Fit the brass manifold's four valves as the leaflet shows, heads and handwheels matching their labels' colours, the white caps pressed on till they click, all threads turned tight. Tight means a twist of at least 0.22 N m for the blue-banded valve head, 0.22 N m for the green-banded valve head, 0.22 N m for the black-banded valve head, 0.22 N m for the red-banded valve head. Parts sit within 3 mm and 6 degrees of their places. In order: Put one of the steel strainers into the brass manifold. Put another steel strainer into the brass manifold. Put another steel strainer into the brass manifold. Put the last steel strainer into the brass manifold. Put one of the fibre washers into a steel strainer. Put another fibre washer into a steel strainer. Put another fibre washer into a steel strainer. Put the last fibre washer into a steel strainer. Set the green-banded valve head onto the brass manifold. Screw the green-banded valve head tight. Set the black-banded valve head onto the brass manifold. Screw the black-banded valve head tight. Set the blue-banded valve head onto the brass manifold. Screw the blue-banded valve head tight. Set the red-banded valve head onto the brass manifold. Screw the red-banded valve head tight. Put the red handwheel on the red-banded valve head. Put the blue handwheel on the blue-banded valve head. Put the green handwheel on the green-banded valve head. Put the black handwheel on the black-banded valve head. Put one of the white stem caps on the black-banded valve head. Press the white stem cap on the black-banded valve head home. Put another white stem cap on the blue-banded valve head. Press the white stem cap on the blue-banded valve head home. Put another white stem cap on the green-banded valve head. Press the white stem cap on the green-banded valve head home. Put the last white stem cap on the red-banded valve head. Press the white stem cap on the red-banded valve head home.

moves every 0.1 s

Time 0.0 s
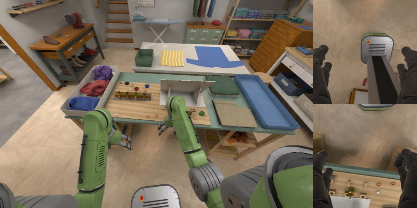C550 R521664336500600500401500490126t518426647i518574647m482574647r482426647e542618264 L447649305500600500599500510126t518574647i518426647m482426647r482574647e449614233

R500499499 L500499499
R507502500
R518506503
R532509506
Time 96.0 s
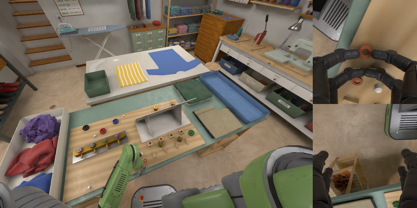C550 R620667263500600500401500490126t518426647i518574647m482574647r482426647e547622249 L468703294500600500426500568017t518517631i518484631m482494630r482506630e442644221

L483476514
L473475524
L466478531
L462480534
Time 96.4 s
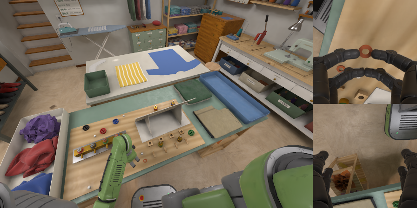C550 R620667263500600500401500490126t518426647i518574647m482574647r482426647e547622249 L457693304501600500426501567017t518517631i518484631m482494630r482506630e447643228

L459482534
L456485531
L454486529
L452487526
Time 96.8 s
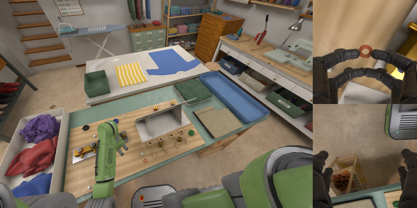C550 R620667263500600500401500490126t518426647i518574647m482574647r482426647e547622249 L439687317501600500426501568017t518517631i518484631m482494630r482506630e448641243

L450487522
L449489519
L448491516
L447493512
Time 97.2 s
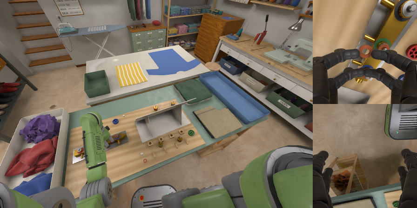C550 R620667263500600500401500490126t518426647i518574647m482574647r482426647e547622249 L417682326501600500426501568017t518517631i518484631m482494630r482506630e442638256

L449495508
L460501503
L473506500
L487505499
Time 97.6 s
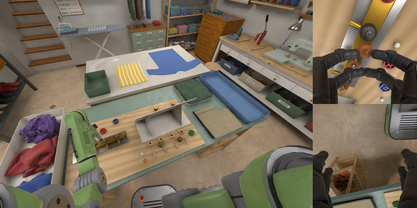C550 R620667263500600500401500490126t518426647i518574647m482574647r482426647e547622248 L400682328501600500426501568017t518517631i518484631m482494630r482506630e435636262

hold
hold
hold
hold
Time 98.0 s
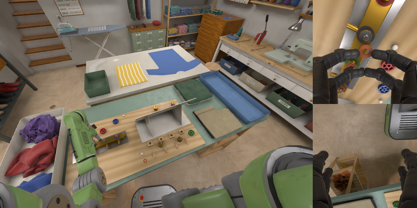C550 R620667263500600500401500490126t518426647i518574647m482574647r482426647e547622249 L398683328500600500426500567017t518517631i518484631m482494630r482506630e435636262

hold
L495501495
L491503490
L493506491
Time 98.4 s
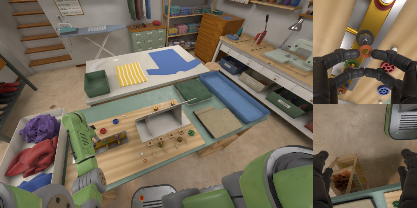C550 R620667263500600500401500490126t518426647i518574647m482574647r482426647e547622248 L397684326500600500426500568017t518517631i518484631m482494630r482506630e435636261

L496508494
L498509497
L499509499
L500509499
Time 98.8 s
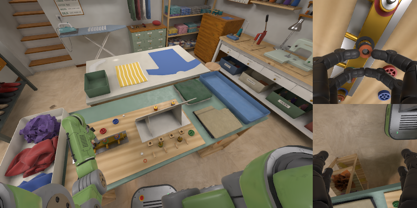C550 R620667263500600500401500490126t518426647i518574647m482574647r482426647e547622249 L395688325501600500426500568017t518517631i518484631m482494630r482506630e435638261

L500508499
hold
hold
hold
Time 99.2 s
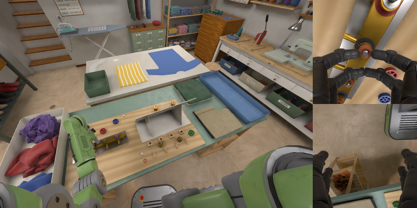C550 R620667263500600500401500490126t518426647i518574647m482574647r482426647e547622249 L395690325500600500426500568017t518517631i518484631m482494630r482506630e435638260

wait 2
Lt500497499i500505498m500503498r500497498
Lt500499499i500502499m500501499r500499499
Lt500501500i500499500m500499500r500501500
Lt500502500m500499500r500501500
Lt500502500i500497500m500498500r500502500
Lt500503500i500497500m500497500r500503500
Lt500505500i500494500m500491500r500509500
Lt500509501i500490500m500484500r500516500
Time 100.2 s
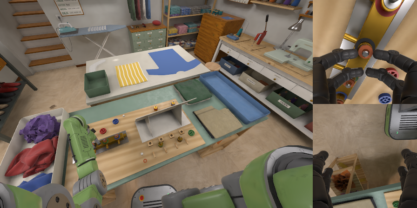C550 R620667263500600500401500490126t518426647i518574647m482574647r482426647e547622249 L395690325500600500426500567025t518521630i518480631m482489630r482511630e435638260

Lt500505501i500493500
Lt500501500i500498500
hold
hold
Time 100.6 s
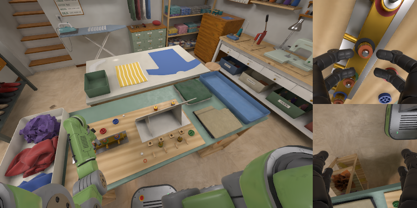C550 R620667263500600500401500490126t518426647i518574647m482574647r482426647e547622249 L395690325500600500426500567034t518525631i518475631m482476630r482524630e435638260

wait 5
L501499498
hold
hold
hold
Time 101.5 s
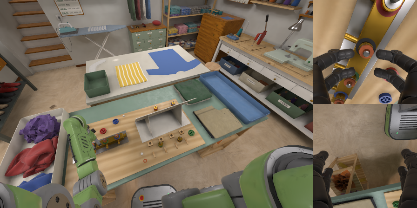C550 R620667263500600500401500490126t518426647i518574647m482574647r482426647e547622249 L396690325500600500426500567033t518525631i518475631m482476630r482524630e435638260

L500492499
L502484500500501500500
L512484501500507500500
L523489501500515500500
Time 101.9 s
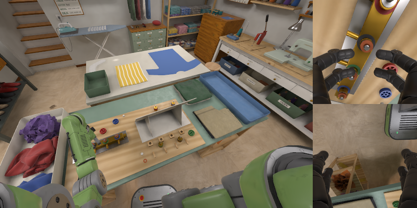C550 R620667263500600500401500490126t518426647i518574647m482574647r482426647e547622249 L398685325500600500429500571033t518525631i518475631m482476630r482524630e436637260

L532494500500524500500
L539498499500531500500
L541500496500534500500
L541502494500534500500
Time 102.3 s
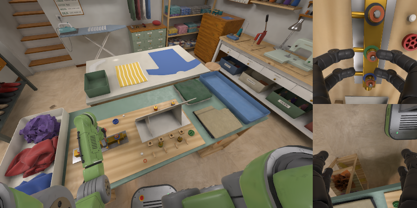C550 R620667263500600500401500490126t518426647i518574647m482574647r482426647e547622249 L413684325499600500465500594033t518525631i518475631m482476630r482524630e442637255

L540503492500534499500
L539503490500534499500
L539503488500533499500
L539504485500533499500
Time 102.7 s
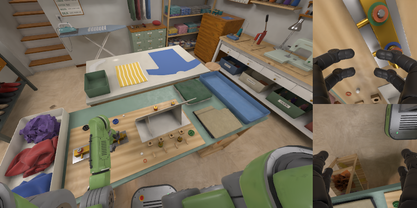C550 R620667263500600500401500490126t518426647i518574647m482574647r482426647e547622249 L431685321500600500517500599033t518525631i518475631m482476630r482524630e447637247

L537505484500533500500
L536505482500534500500
L536505481500534499500
L535505480500533499500
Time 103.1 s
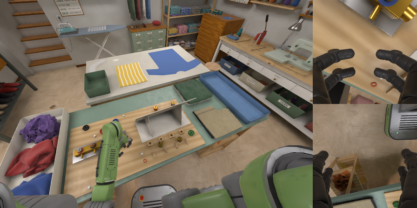C550 R620667263500600500401500490126t518426647i518574647m482574647r482426647e547622249 L447687314499600501564500577033t518525631i518475631m482476630r482524630e448637238

L534506479499533499500
L534507478499533499500
L533507477500533499500
L533507477500534499500
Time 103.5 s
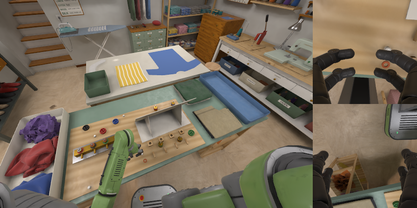C550 R620667263500600500401500490126t518426647i518574647m482574647r482426647e547622249 L463690304499600500593501536033t518525631i518475631m482476630r482524630e446636230

L533507479500533499500
L533507482500530499500
L529506488499520499500
L522505494499510499500
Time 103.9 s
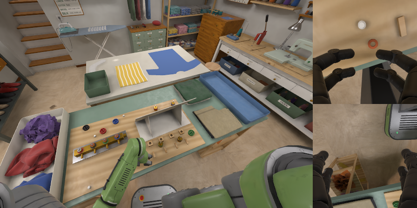C550 R620667263500600500401500490126t518426647i518574647m482574647r482426647e547622249 L477693297499600500600501494033t518525631i518475631m482476630r482524630e443636228

L512503498
L504501499
hold
hold
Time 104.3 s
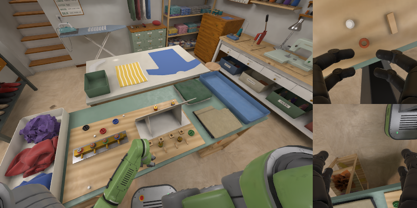C550 R620667263500600500401500490126t518426647i518574647m482574647r482426647e547622249 L480694296500600500600500491033t518525631i518475631m482476630r482524630e443637229

hold
hold
L499500501
hold
hold
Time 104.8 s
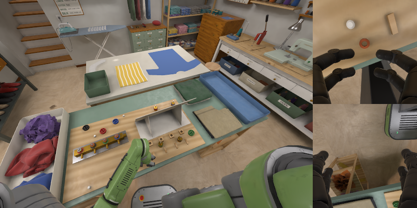C550 R620667263500600500401500490126t518426647i518574647m482574647r482426647e547622249 L480694297500600500600500492033t518525631i518475631m482476630r482524630e443637229

hold
L499509499
L499518499
L499521500
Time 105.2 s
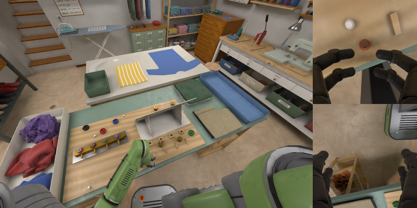C550 R620667263500600500401500490126t518426647i518574647m482574647r482426647e547622249 L480698297500600500600500492033t518525631i518475631m482476630r482524630e443638229

L499520500
L499517500
L500512500501500500500
L500506499
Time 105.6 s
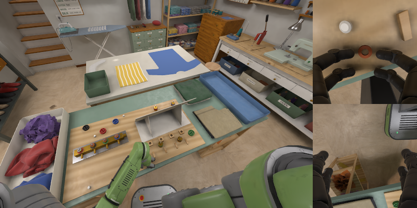C550 R620667263500600500401500490126t518426647i518574647m482574647r482426647e547622249 L480705297500600500600500492033t518525631i518475631m482476630r482524630e443639229

hold
hold
Lt500494500i500505500m500505500r500495500
hold
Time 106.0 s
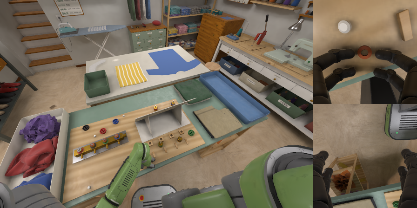C550 R620667263500600500401500490126t518426647i518574647m482574647r482426647e547622249 L480705297500600500600500491028t518522631i518477630m482478630r482522630e443639229

Li500505500
Lt500498500i500505500m500505500r500495500
Lt500498500i500505500m500505500r500495500
Lt500498500i500505500
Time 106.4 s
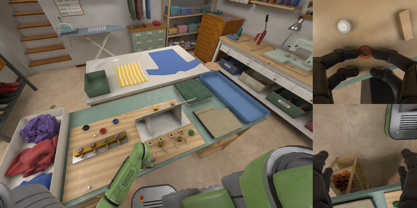C550 R620667263500600500401500490126t518426647i518574647m482574647r482426647e547622249 L480705297500600500600500491019t518518631i518483630m482483630r482517630e443639229

Lt500497500i500505500m500505500r500495500
Lt500502500i500499500m500505500r500495500
hold
Li500499499m500505500r500495500
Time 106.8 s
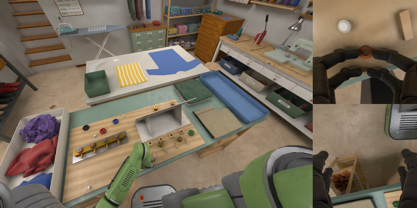C550 R620667263500600500401500490126t518426647i518574647m482574647r482426647e547622249 L480705297500600500600500492020t518519630i518483630m482488630r482512630e443639229

Lm500505500r500495500
hold
Lm500505500r500495500
Lt500497500i500501500m500501500r500499500
Lt500494499i500505499m500503498r500497498
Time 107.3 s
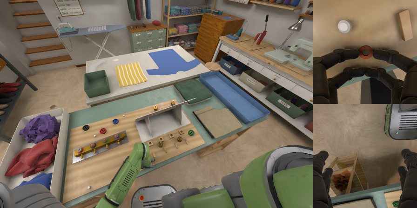C550 R620667263500600500401500490126t518426647i518574647m482574647r482426647e547622249 L480705297500600500600500492021t518519631i518483630m482493631r482507631e443639229

Lt500493498i500506498m500505497r500495497
Li500506498
hold
hold
L499497500
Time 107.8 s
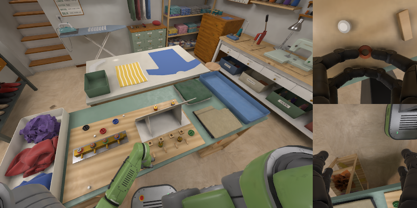C550 R620667263500600500401500490126t518426647i518574647m482574647r482426647e547622249 L480705297500600500600500491018t518517630i518483630m482494630r482506630e443639229

L498492501
L493485507500498500500
L486481513500496500500
L475481521500492500500
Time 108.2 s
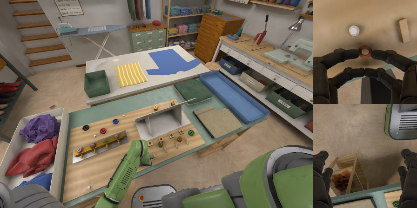C550 R620667263500600500401500490126t518426647i518574647m482574647r482426647e547622249 L477700300500600501600500495017t518516631i518483631m482494630r482506630e444638230

L467482528500489500500
L461484529500487500500
L457486526500487501500
L455487522500487501500
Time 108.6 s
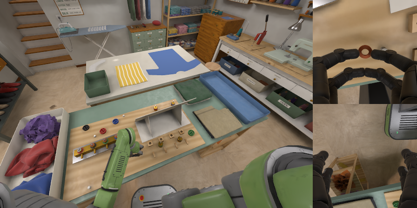C550 R620667263500600500401500490126t518426647i518574647m482574647r482426647e547622249 L460693311501600500599499513017t518516631i518483631m482494630r482506630e448637235

L453488519500487501500
L451489516500488501500
L451489512500488501500
L450489509500487501500
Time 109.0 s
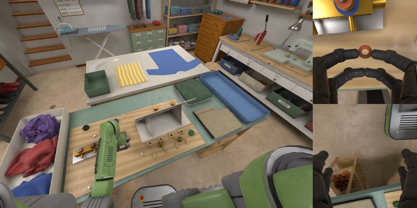C550 R620667263500600500401500490126t518426647i518574647m482574647r482426647e547622249 L440688318501600500595499531017t518516631i518483631m482494630r482506630e448635243

L449490505500487501500
L449491502500487501500
L449492499500487501500
L449492495500488501500
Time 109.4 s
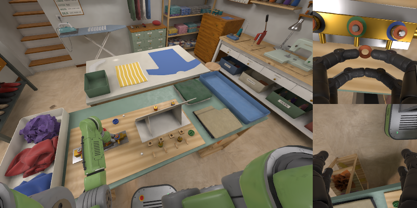C550 R620667263500600500401500490126t518426647i518574647m482574647r482426647e547622249 L418684320501600500587499549017t518516631i518483631m482494630r482506630e444634249

L450492491500488501500
L450493487500487501500
L451494485500487501500
L453496482500488501500
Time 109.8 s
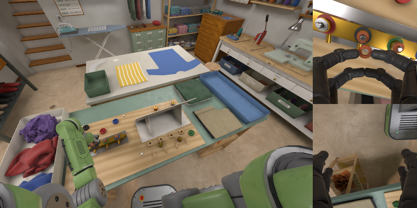C550 R620667263500600500401500490126t518426647i518574647m482574647r482426647e547622249 L396681315501600501576499565017t518516631i518483631m482494630r482506630e439632252

L456499481499489501500
L466504484499492501500
L479507488t500497499i500507497
L491505494500499501500
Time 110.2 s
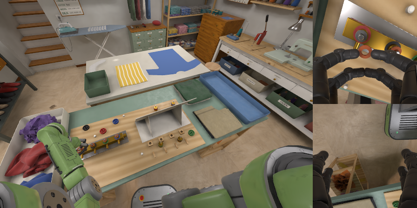C550 R620667263500600500401500490126t518426647i518574647m482574647r482426647e547622249 L381683308501600500568499573017t518517631i518484631m482494630r482506630e434631253

L498501498
hold
L501499499500500501500
hold
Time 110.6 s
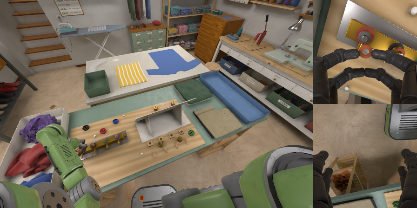C550 R620667263500600500401500490126t518426647i518574647m482574647r482426647e547622249 L380683308500600500568500574017t518517631i518484631m482494630r482506630e434632253

L499500500
L494501504
L491502507
L492505506
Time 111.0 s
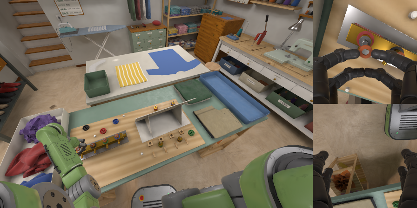C550 R620667263500600500401500490126t518426647i518574647m482574647r482426647e547622249 L378683309500600500568500574017t518517631i518484631m482494630r482506630e432631255

L495508503
L498509501
L500509499
L501508499
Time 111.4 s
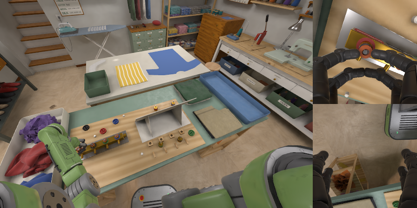C550 R620667263500600500401500490126t518426647i518574647m482574647r482426647e547622249 L377688310500600500568500574017t518517631i518484631m482494630r482506630e431632256

L501507499
L500504499
Lt500495497
hold
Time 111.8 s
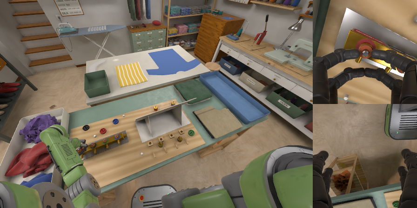C550 R620667263500600500401500490126t518426647i518574647m482574647r482426647e547622249 L377689310500600500568500574017t518517631i518484631m482494630r482506630e431633256

hold
hold
hold
L501500499
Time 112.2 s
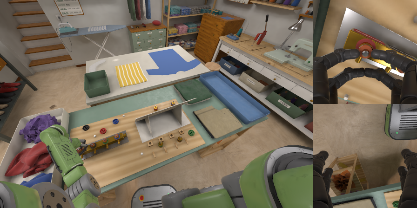C550 R620667263500600500401500490126t518426647i518574647m482574647r482426647e547622249 L377690310500600500568500574017t518517631i518484631m482494630r482506630e431633256

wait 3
Lt500498499i500503498m500502499r500498499
Lt500500501i500501500m500501500r500499500
Lt500501500i500499500m500499500r500501500
Lt500502500i500498500m500498500r500502500
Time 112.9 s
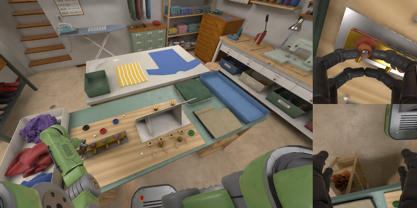C550 R620667263500600500401500490126t518426647i518574647m482574647r482426647e547622249 L377690310500600500568500574018t518517631i518483631m482493630r482507630e431633256

Lt500503500i500497500m500497500r500503500
L500500499t500505500i500494500m500491500r500509500
Lt500509500i500490500m500484500r500516500
Lt500506500i500492499
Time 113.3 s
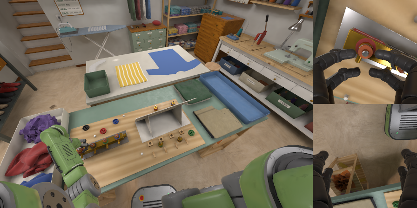C550 R620667263500600500401500490126t518426647i518574647m482574647r482426647e547622249 L377690310500600500568500574033t518525631i518476631m482482630r482518630e431633256

Lt500502500i500497500
Li500501500
Lt500499499
hold
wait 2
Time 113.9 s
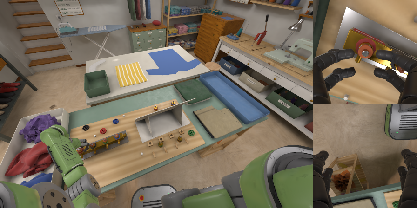C550 R620667263500600500401500490126t518426647i518574647m482574647r482426647e547622249 L377690310500600500568500574034t518525630i518475631m482476630r482524630e431633256

L501489499
L501479499
L500476499
L500479499
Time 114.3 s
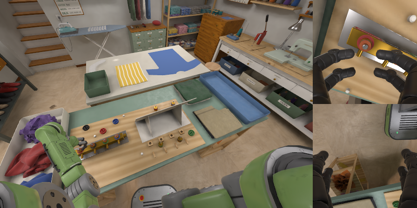C550 R620667263500600500401500490126t518426647i518574647m482574647r482426647e547622249 L377682310500600500568500574033t518525630i518475631m482476630r482524630e431631256

L500487499
hold
hold
hold
